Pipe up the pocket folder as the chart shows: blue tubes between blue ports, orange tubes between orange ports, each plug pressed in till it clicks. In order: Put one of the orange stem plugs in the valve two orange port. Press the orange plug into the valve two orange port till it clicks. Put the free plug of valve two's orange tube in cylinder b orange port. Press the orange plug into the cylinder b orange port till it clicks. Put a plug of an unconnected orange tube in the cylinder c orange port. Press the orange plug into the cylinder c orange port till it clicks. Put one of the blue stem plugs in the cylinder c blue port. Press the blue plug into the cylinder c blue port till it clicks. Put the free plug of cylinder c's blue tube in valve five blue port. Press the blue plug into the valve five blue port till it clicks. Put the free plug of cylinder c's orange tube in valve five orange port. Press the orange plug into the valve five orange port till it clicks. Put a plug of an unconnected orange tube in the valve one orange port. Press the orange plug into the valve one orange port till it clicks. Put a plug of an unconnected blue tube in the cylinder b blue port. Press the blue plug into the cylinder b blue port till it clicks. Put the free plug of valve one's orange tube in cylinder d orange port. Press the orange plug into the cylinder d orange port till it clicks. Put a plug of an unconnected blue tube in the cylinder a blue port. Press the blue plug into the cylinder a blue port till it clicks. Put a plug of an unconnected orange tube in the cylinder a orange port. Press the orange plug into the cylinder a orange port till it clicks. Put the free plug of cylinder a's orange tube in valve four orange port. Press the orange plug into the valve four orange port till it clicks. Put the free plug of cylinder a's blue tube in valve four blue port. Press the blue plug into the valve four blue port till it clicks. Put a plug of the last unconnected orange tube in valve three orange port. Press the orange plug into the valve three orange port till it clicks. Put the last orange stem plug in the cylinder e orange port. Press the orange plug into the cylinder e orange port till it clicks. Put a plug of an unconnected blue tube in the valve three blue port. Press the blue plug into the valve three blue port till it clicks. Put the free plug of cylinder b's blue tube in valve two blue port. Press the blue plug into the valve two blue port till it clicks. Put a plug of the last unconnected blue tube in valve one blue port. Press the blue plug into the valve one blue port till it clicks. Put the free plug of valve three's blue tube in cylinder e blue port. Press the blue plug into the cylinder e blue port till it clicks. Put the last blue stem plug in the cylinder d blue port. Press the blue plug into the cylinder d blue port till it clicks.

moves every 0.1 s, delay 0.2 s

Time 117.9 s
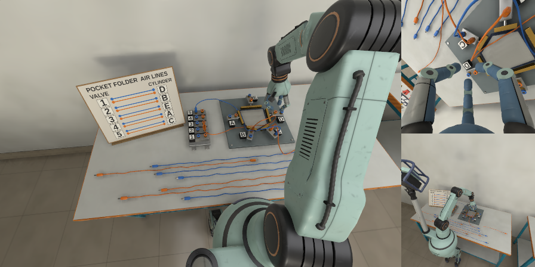C560 R598645369533593481459532585033t500475647i521512647m479512647e562535312 E495560

R561507492494482494500
R561507492494481494500
R562508491493481493500
R561508491493482493500
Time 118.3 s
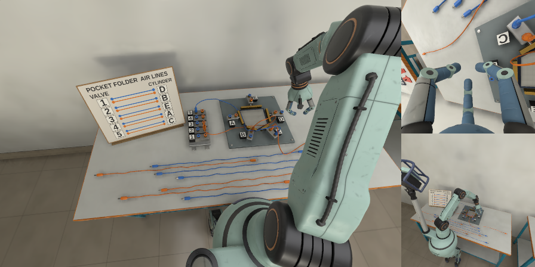C560 R625648364545587482440544567033t500475647i521512647m479512647e571538312 E495560

R560508491494482494500
R560509491494482494500
R561511492495483494500
R561513492495484494500
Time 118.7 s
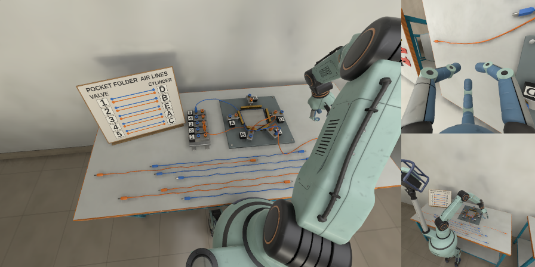C560 R652651359556582487429556543033t500475647i521512647m479512647e583541311 E495560

R561514491495484494500
R560515492495485495500
R560517492496486495500
R560518492496487495500
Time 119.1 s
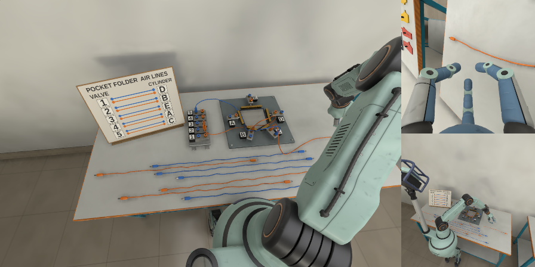C560 R679657355564576494426564520033t500475647i521512647m479512647e596548309 E495560

R558519493496488496500
R556522494497490496500
R551525495498491496500
R539529497499494497500
